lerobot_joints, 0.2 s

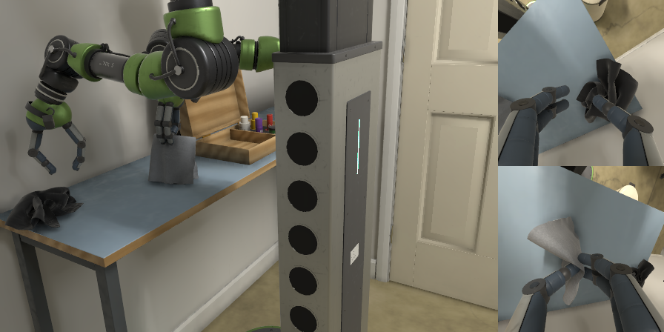R joints -36 -8 106 -20 -102 -74, 350 -19 118, -7 33 -94, -28 90 34, 0, tips 0 -9 144, 12 4 146, -12 5 145. L joints 1 -15 112 -27 -75 -129, 400 264 128, -6 -7 -100, 64 76 -9, 34, tips 0 26 146, 12 -25 147, -12 -25 147. Torso joints 780. Base. Camera -485 835 443, 53 -78 -33, -83 -55 -4
{"right_j1.pos": -35.9, "right_j2.pos": -8.4, "right_j3.pos": 105.8, "right_j4.pos": -20.2, "right_j5.pos": -102.1, "right_j6.pos": -73.7, "right_grip.pos": 0, "right_thumb_x.pos": 0.0, "right_thumb_y.pos": -8.6, "right_thumb_z.pos": 143.7, "right_index_x.pos": 11.5, "right_index_y.pos": 4.1, "right_index_z.pos": 145.7, "right_middle_x.pos": -11.5, "right_middle_y.pos": 4.6, "right_middle_z.pos": 145.2, "left_j1.pos": 0.8, "left_j2.pos": -14.7, "left_j3.pos": 112.2, "left_j4.pos": -26.7, "left_j5.pos": -74.7, "left_j6.pos": -128.9, "left_grip.pos": 27, "left_thumb_x.pos": 0.0, "left_thumb_y.pos": 26.2, "left_thumb_z.pos": 145.7, "left_index_x.pos": 11.5, "left_index_y.pos": -25.1, "left_index_z.pos": 146.7, "left_middle_x.pos": -11.5, "left_middle_y.pos": -24.6, "left_middle_z.pos": 146.6, "t1.pos": 779.9, "forward.pos": 0.0, "left.pos": 0.0, "turn_left.pos": 0.0}

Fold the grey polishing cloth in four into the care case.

{"right_j1.pos": -31.1, "right_j2.pos": -11.5, "right_j3.pos": 112.6, "right_j4.pos": -20.0, "right_j5.pos": -103.5, "right_j6.pos": -79.3, "right_grip.pos": 0, "right_thumb_x.pos": 0.0, "right_thumb_y.pos": 8.7, "right_thumb_z.pos": 134.4, "right_index_x.pos": 11.5, "right_index_y.pos": -10.6, "right_index_z.pos": 138.5, "right_middle_x.pos": -11.5, "right_middle_y.pos": -9.3, "right_middle_z.pos": 138.4, "left_j1.pos": 0.8, "left_j2.pos": -14.7, "left_j3.pos": 112.1, "left_j4.pos": -26.7, "left_j5.pos": -74.7, "left_j6.pos": -128.9, "left_grip.pos": 27, "left_thumb_x.pos": 0.0, "left_thumb_y.pos": 26.2, "left_thumb_z.pos": 145.9, "left_index_x.pos": 11.5, "left_index_y.pos": -24.6, "left_index_z.pos": 146.7, "left_middle_x.pos": -11.5, "left_middle_y.pos": -25.0, "left_middle_z.pos": 146.7, "t1.pos": 779.9, "forward.pos": 0.0, "left.pos": 0.1, "turn_left.pos": 0.0}
